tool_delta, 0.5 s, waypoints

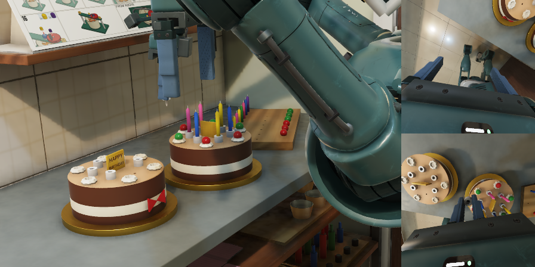R -84 230 1163, -14 99 4, 22 0 98, 17. L -22 140 787, 0 100 0, 38 0 92, 110. Base. Camera 427, -2 27 96, 100 6 0

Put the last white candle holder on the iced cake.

R513364557500500500497 L500500500 B500500500
